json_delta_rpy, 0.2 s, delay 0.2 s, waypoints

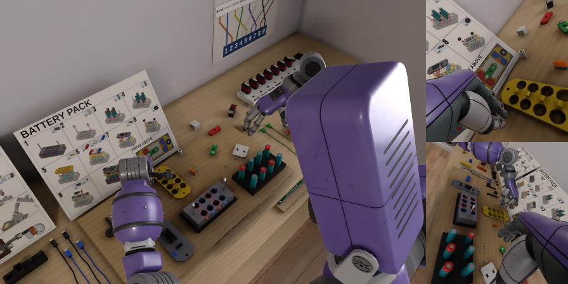R 486 -302 185, 0 0 -100, 47 88 0, 96, tips 15 -12 123, 21 106 124, 4 106 125, -13 107 122. L 663 36 49, 0 0 -100, -82 58 -1, 0, tips 15 -42 124, 24 -51 126, 6 -52 125, -10 -41 61. Base. Camera 108 333 889, 47 -49 -73, -70 -71 3

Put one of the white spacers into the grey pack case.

{"right": {"position": {"x": -0.1, "y": 0.0, "z": 0.1}, "thumb": {"thumb_x": -0.1, "thumb_y": 0.1, "thumb_z": 0.0}, "index": {"index_x": 0.0, "index_y": -0.1, "index_z": 0.0}, "middle": {"middle_x": 0.0, "middle_y": -0.1, "middle_z": 0.0}, "ring": {"ring_x": 0.0, "ring_y": -0.1, "ring_z": 0.1}}, "left": {"position": {"x": 6.8, "y": 25.3, "z": 27.2}, "rotation": {"roll": 0.3, "pitch": 0.3, "yaw": 14.7}, "grip": 0.23, "thumb": {"thumb_x": 0.0, "thumb_y": 13.8, "thumb_z": -0.2}, "index": {"index_x": -0.5, "index_y": -13.3, "index_z": -0.1}, "middle": {"middle_x": 0.0, "middle_y": -13.7, "middle_z": -0.1}, "ring": {"ring_x": 0.0, "ring_y": 1.1, "ring_z": 5.1}}, "base": {"forward": -0.3, "left": -0.2, "turn_left": 0.0}}
